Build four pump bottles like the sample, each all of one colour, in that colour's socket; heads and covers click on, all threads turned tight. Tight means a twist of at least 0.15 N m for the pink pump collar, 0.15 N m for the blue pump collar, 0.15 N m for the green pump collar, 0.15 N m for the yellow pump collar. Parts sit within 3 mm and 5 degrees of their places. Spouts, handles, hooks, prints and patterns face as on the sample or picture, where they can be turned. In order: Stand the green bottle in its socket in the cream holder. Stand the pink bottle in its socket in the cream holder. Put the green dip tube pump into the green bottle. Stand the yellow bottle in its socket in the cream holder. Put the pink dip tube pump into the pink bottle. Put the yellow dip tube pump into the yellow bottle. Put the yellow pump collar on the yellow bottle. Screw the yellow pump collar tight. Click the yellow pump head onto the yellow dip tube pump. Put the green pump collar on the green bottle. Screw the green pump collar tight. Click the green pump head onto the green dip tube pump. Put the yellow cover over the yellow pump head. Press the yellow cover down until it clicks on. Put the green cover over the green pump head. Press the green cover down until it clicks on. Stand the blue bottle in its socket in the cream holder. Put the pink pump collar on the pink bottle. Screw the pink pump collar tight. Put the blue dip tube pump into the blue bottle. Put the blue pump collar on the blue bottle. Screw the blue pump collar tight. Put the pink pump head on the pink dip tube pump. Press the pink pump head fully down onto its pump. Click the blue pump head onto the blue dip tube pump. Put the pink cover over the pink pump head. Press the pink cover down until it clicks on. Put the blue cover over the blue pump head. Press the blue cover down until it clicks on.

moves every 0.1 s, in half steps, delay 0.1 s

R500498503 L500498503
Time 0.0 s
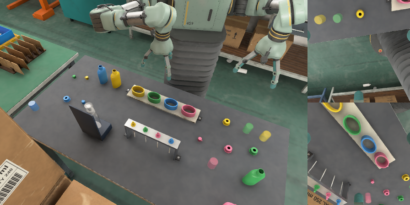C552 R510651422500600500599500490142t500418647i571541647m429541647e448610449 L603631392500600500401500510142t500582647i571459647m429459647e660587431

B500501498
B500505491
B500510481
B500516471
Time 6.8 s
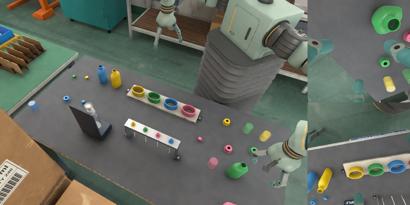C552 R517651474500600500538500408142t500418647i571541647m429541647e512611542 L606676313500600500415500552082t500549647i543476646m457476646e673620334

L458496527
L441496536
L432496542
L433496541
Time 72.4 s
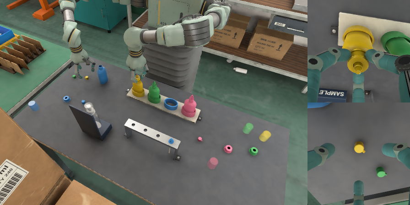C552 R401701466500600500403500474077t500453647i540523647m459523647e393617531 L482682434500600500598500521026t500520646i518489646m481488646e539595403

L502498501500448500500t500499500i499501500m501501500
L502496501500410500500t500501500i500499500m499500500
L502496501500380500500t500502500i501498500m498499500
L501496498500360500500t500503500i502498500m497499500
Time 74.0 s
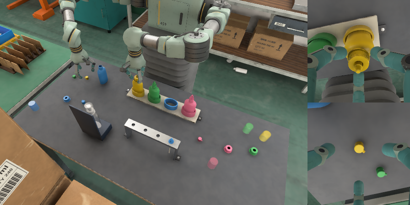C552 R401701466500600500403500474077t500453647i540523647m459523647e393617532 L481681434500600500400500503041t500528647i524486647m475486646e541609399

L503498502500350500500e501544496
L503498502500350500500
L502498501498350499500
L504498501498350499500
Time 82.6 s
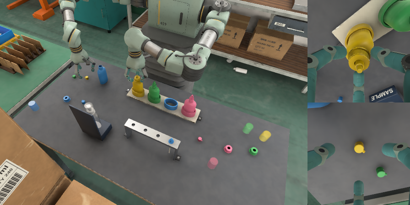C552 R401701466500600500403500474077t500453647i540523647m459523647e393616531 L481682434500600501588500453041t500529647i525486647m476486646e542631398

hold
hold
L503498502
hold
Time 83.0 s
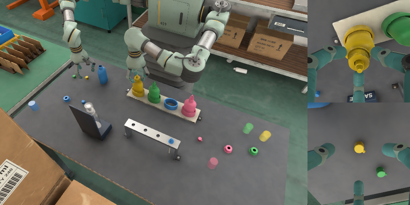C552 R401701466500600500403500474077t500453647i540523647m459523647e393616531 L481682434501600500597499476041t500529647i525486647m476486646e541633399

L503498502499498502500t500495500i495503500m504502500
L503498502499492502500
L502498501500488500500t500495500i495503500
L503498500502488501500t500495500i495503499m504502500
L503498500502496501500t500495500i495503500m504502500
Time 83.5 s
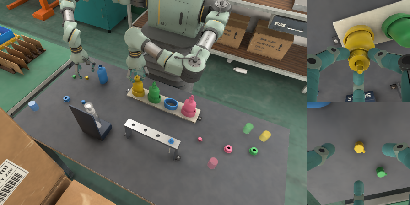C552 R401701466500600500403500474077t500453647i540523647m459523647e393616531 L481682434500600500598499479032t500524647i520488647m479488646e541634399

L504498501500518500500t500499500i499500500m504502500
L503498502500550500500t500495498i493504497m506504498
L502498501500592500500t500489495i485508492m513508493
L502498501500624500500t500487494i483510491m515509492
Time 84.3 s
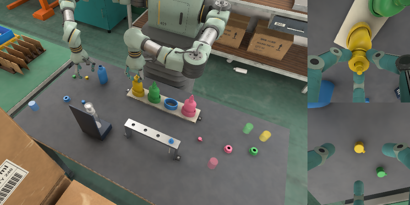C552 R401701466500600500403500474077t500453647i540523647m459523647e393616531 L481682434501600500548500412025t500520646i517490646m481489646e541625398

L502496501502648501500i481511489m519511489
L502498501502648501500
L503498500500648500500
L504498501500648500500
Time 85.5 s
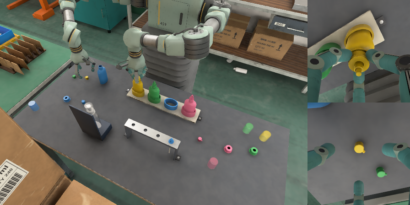C552 R401701466500600500403500474077t500453647i540523647m459523647e393617532 L481682434500600500417500555025t500520646i517490646m481490646e540605400

L504498501500648500500
L503498502500648500500
L504498501500648500500
L503498502500640500500
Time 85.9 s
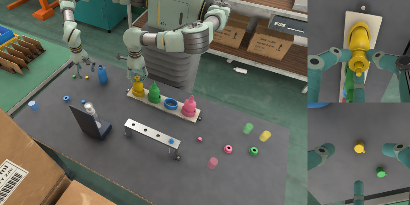C552 R401701466500600500403500474077t500453647i540523647m459523647e393617532 L481682434500600500490500599025t500520646i517490646m481490646e539601401

L503496500500622500500t500489495i486509493m515507493
L503496500500594500500i488510493m515505493
L503496500500556500500t500488495i488513492m518504492
Lt500486494i488516491m521503491
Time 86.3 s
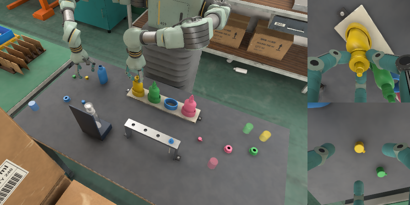C552 R401701466500600500403500474077t500453647i540523647m459523647e393617531 L481682434500600500564500577025t500520646i514487646m479493646e539597402

Lt500485493i486518490m523503490
Li487519490m523502490
hold
L503498500500516500500i488520489m524501489
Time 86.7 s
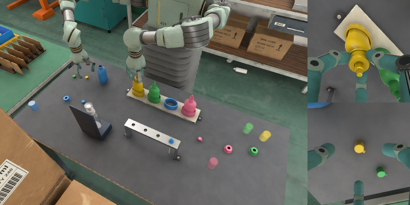C552 R401701466500600500403500474077t500453647i540523647m459523647e393617531 L481682434500600500568500573024t500520646i514487646m480494646e539597402

L503498500500556500500
L503498500500580500500
L503496500500566500500i488521490m524499490
Li489523489
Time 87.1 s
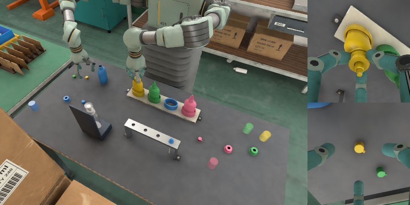C552 R401701466500600500403500474077t500453647i540523647m459523647e393617531 L481683434500600500583500555024t500520646i514486646m480494645e538596403

Li490526489m525497490
hold
Lt499485493i488527488m523495491
L504498505
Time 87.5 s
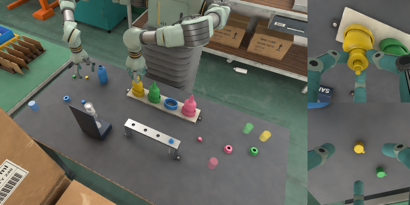C552 R401701466500600500403500474077t500453647i540523647m459523647e393617531 L481682433500600500590500543024t500520646i516485647m484493645e538595403

R503498502t500505500i496498500m504497500 Lt500489495i487516491m515498494
R506510499500502500500t500512500i489494500m510494500 L504500505t500497499i497506498m504500499
R507524497500504500500t500512500m511494500 Lt500501500i501500500m499500500
R506538495500506500500t500512500i489494500m511494500 Lt500503500i503500500m498499500
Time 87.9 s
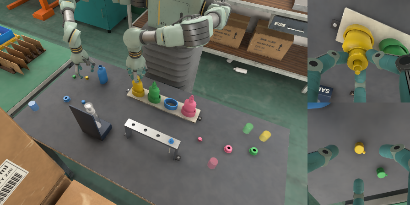C552 R402702466500600500403500475063t500461647i534520647m465520647e393617531 L481682434500600500590500543025t500521646i516484647m482493645e538595403

R506544495500508500500t500512500i489494500m511494500 L503498500500502500500t500503500i504500500m498497500
R506540495t500512500i489494500m511494500 L503494500t500504500i505499500m497497500
R507530497500504500500t500512500i489493500m511494500 L503490500t500512500i512496500m489492501
R506516499t500512500i489493500m511493500 L503478502t500520500i518493500m482488501
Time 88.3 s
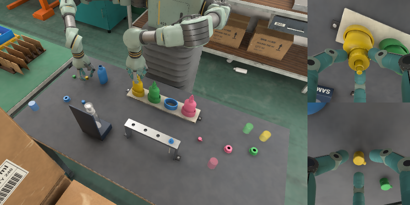C552 R402710465500600500402500478033t500476647i521513647m478513647e393620528 L481682434500600500591500542034t500526646i521483647m479491645e538595403

R503506500t500504498i494496497m506496497 L504464501t500525500i523491500m478485501
R502502501t500515493i481489489m519489489 L508442496500496500500t500518500m482488500
Rt500503499i495497498m505497498 L515426483500490500500i511496499
Rt500514494i483491491m517491491 L536428457500482500500
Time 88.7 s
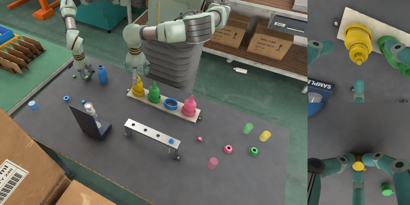C552 R402712465500600500402500479013t500485645i513507645m487507645e393621527 L482674433500600500590500544087t500552647i544474647m455475647e541590403

R504492501t500524486i471483478m529484478 L557442428500476500500
R504482501t500528481i466480470m534481470 L580466400500470500500
R504466501500502500500 L593486382500464500500
R504440501500506500500t500527482m534481471 L601506375500460500500
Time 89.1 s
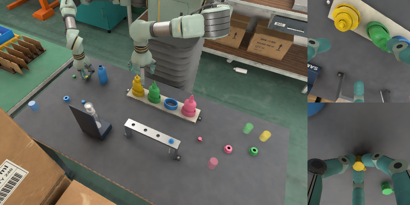C552 R402711465500600500402500479010t500487645i511507645m488506645e393621527 L491667420500600500583500556091t500553647i547473646m454474646e552585400

R508414499500510500500 L601518375500456500500
R518386496500514500500e502454511 L601526375500454500500
R531368491500516500500 L601530378498450499500
R552366483500520500500 L606534382498448499500
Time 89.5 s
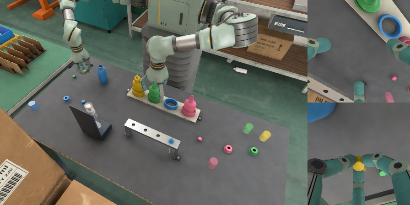C552 R404696464501600500401501485010t500487645i511507645m488507645e393616530 L508670398500600501565500576091t500553647i547473646m454474646e573588394

R573380474502522501500 L612536386498448499500
R599406466502524501500 L620536392500448500500
R618430457502524501500 L626536401500446500500
R634452452500526500500 L632536410500446500500
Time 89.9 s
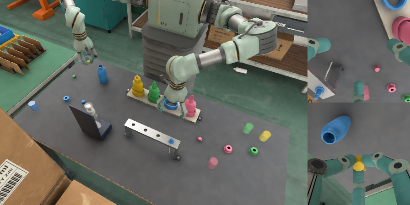C552 R417676459500600500400500498010t500487645i511507645m488507645e394607527 L527677378500600501539499592091t500553647i547473646m454474646e590594392

R641464449500526500500 L636536418498446499500
R644470449500528500500e532474367 L642536427498446499500
R646472448501528498500e544472361 L645534437498446499500
R646472448500526497500e554478361 L650534446498446499500
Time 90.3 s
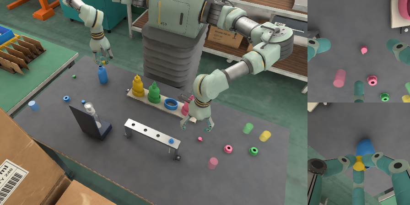C552 R441670450499600500401499514010t500487645i511507645m488507645e397602507 L550683363500600501507499600091t500553647i547473646m454474646e607600394

R644472449500524497500 L652534454498448499500e591546531
R637474451498522499500 L655534464498450499500e587550533
R626476456498520499500 L656534470498452499500e582542540
R607480464498516499500 L655532474498454499500
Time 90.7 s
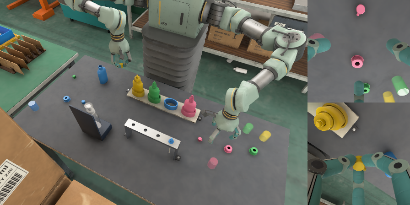C552 R465666440500600500404500528010t500487645i511507645m488507645e407598483 L577690355500600501475499597091t500553647i547473646m454474646e624607400

R586482471498512499500 L654532476498456499500
R559486481 L647528478500460500500
R535490489500504500500 L640528481500466500500e542536528
L621524484500474500500
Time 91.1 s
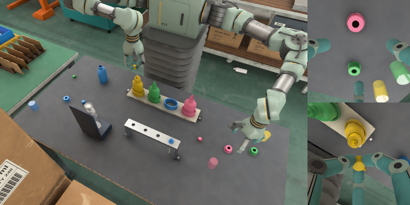C552 R480663435500600500406500534010t500487645i511507645m488507645e418597469 L604696350500600501451499587091t500553647i547473646m454474646e637613407

R506496499 L597518486498480499500
L566512491498486499500
R498500503500500497500 L541506495
R498498503 L520500500498496499500
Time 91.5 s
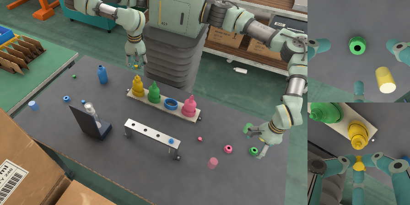C552 R481663434499600500406499535010t500487645i511507645m488507645e420596467 L620700347500600500441499581091t500553647i547473646m454474646e641617411

hold
hold
hold
Rm534482471
hold
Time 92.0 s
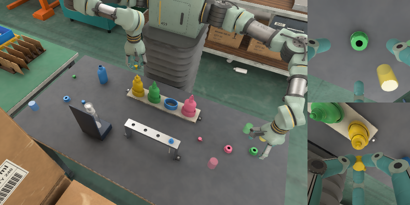C552 R481663434501600500406501535010t500487645i511507645m488507645e419596467 L622700347500600500440500580091t500553647i547473646m454474646e642617411

L498496503
R498498503 L494494505
hold
hold
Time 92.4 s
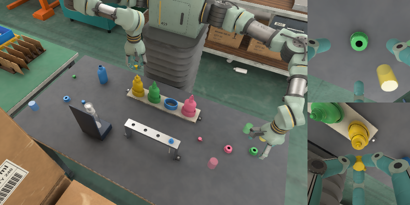C552 R481663434501600500406500535010t500487645i511507645m488507645e419596467 L621700347500600500440500580091t500553647i547473646m454474646e642617411

hold
hold
R500508503499498502500
R500522503499494502500
R500542500500486500500
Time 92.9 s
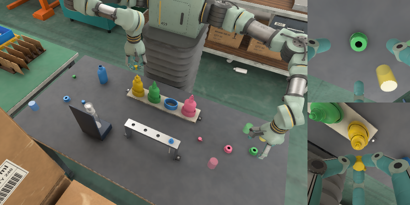C552 R481664434500600500406500534010t500487645i511507645m488507645e419596467 L621700347500600500440500580091t500553647i547473646m454474646e642617411

R501554498500482500500
R500552500500484500500
R500544500
R499534502
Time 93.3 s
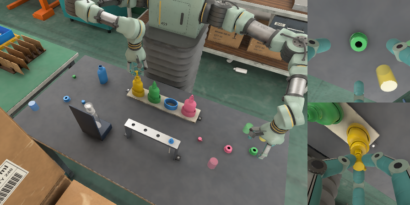C552 R481672433500600500403500526010t500487645i511507645m488507645e420601465 L621700347500600500440500580091t500553647i547473646m454474646e642617411

R500528503
R499530504
R498530503
R498524503
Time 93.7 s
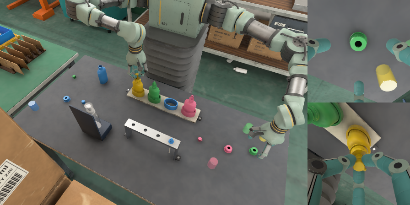C552 R482677433500600500403500525010t500487645i511507645m488507645e420604464 L621700347500600500440500580091t500553647i547473646m454474646e642617411

hold
R496516505
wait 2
R496506505
R496496505
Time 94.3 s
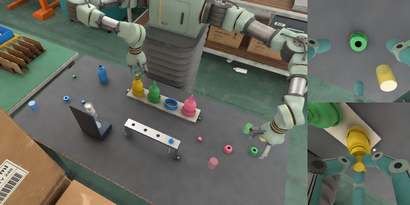C552 R482677433500600499403500525010t500488644i511507645m488507645e420605464 L621700347500600500440500580091t500553647i547473646m454474646e642617411

R496490505
R498486503
R499486504
hold
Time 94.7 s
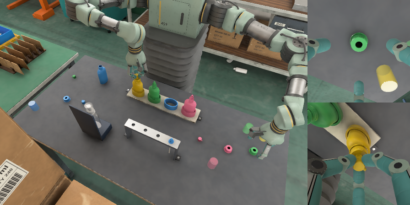C552 R481676433500600500403500525010t500487645i511507645m488507645e419604465 L621700347500600500440500580091t500553647i547473646m454474646e642617411

hold
hold
hold
Rt500521488i473485480m526485480 L496510502t500496500i496502500m504502500
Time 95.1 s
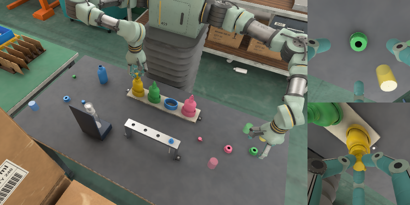C552 R482675433500600500403500525010t500487645i511507645m488507645e420604465 L621700347500600500440500580091t500553647i547473646m454474646e642617411

R498500503t500507497i490494495m510494495 L493526503t500488500i489506500m511506500
R498498503t500499500i501500500m500501500 L492542501t500488500i489506500m511506500
Rt500498500i502501500m499501500 L490548500t500488500i490506500m511506500
R500494503t500497499i502501499m498502499 L492544501t500488500i490506500m510506500
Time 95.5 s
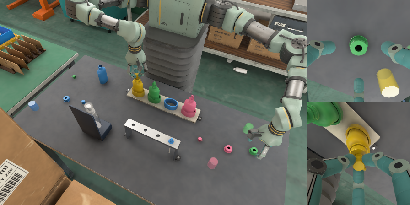C552 R481675433500600500403500525013t500486646i512507646m487507646e419604465 L621704347500600500440500580072t500543647i538478646m462478646e641619410

R500490503t500497499i503502499m497502499 L493534503t500488500i490506500m510506500
R500480503t500487500i512507500m489507500 L496520505t500488500i490506500m510506500
R498468503t500479501i519511501m482510501 L498508503t500489500i490506500m510506500
R492452504500498500500t500474502i523513502m477513502 Lt500495500i494503500m504502500
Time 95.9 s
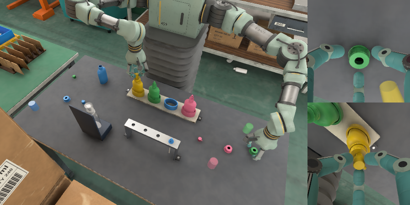C552 R481674433500600500403500525025t500479645i518510645m482511645e420603465 L619711347500600500440500580044t500528647i527485646m474485647e639622408

R479440505500496500500t500482501 L499498502t500497500i496502500m504502500
R449448505500492500500i509505500 Lt500498499i498501499m502501499
R415464508500488500500 L498492503t500494498i493504497m508504497
R380492509500482500500t500499500 L498482503500498500500t500498499i498501499m502501499
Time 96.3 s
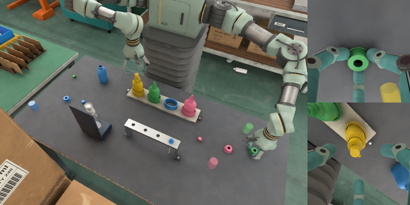C552 R478665434500600500403500523075t500454647i539523647m461523647e418597469 L619712347500600500440500580030t500522647i521488646m479488646e639622408

R357512513500478500500 L494468505500494500500t500495498i494504498m506503498
R346528514500474500500 L479448512500480500500t500492497i490506496m509506496
R344538518500472500500 L456432520500462500500i489506495m510506495
R345542526500470500500 L422422532500438500500
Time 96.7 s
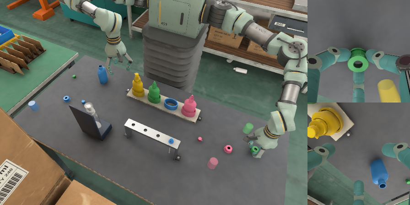C552 R456666435500600500401500511077t500453647i540523647m460523647e406597485 L618708347500600500437500578026t500520646i519489646m482489645e640620409

R347544534499468502500 L395424542500420500500t500492496i489506495m510506495
R351542545499468502500 L372430550500404500500t500491496
R354542555499468502500 L362438553500394500500t500490496i488507494m512507495e472492477
R360542564500468500500 L361446555500386500500t500489495i486509493m514508493e466504473
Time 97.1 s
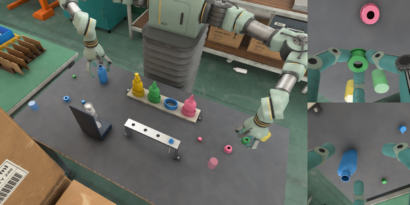C552 R429674440500600500400500493077t500453647i540523647m460523647e398602502 L602695353500600500411500545025t500519646i518489645m482490645e640615410

R367542571500468500500 L366452556500382500500e457512467
R374542579500470500500 L369454558500380500500
R378544582499472502500 L375456560502378501500
R387552581500474503500 L380458563502378501500
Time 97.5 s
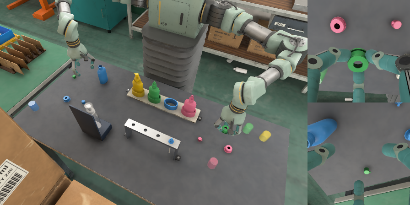C552 R405681451501600500403501474077t500453647i540523647m460523647e394607520 L579686362501600500402500478025t500519646i518490645m482490645e634616405

R395558577500476503500 L383458566500378500500
R415562562500480503500 L385458570500378500500
R436564547500486500500 L388460572500378500500
R462556529500490500500 L392460577499378502500
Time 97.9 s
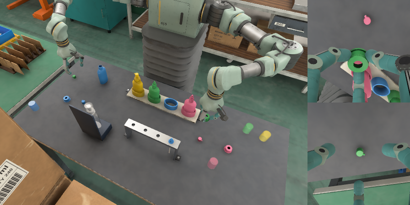C552 R387692465500600500408500461077t500453647i540523647m460523647e393613533 L558679374501600500441500419025t500519646i518490645m482490645e623616398

R481542516 L394460581499380502500
R495526506499496502500 L395456587499380502500
L397456594502380501500
L397456601502380501500
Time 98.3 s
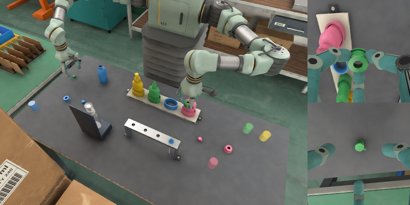C552 R381700469501600500410501456077t500453647i540523647m460523647e393616534 L539673387500600499509499400025t500519646i518490645m482490645e609617392

L396456605502384501500
L398460606500390500500
L400464603500400500500
L409470595500416500500
